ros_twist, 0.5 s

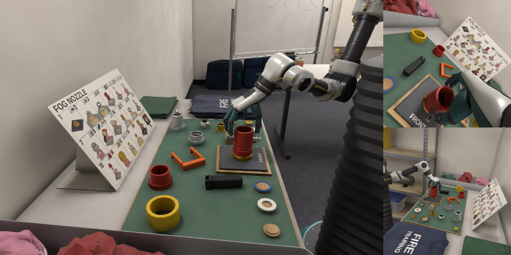R 487 -308 127, -1 0 -100, 82 -57 -1, 72, tips 15 3 125, 24 90 126, 6 90 126, -10 41 62, -22 39 57. Base. Camera 1085 192 490, -55 -72 -42, -79 62 -2

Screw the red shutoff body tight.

twist: {linear: {x: 0.000, y: 0.005, z: -0.001}, angular: {x: 0.00, y: -0.01, z: 1.97}}
gripper: {position: 0.071}
thumb: {thumb_x: 0.000, thumb_y: 0.000, thumb_z: 0.000}
index: {index_x: 0.000, index_y: 0.000, index_z: 0.000}
middle: {middle_x: 0.000, middle_y: 0.000, middle_z: 0.000}
ring: {ring_x: 0.000, ring_y: 0.000, ring_z: 0.005}
little: {little_x: 0.001, little_y: 0.000, little_z: 0.005}
cmd_vel: {linear: {x: 0.000, y: 0.000}, angular: {z: 0.000}}
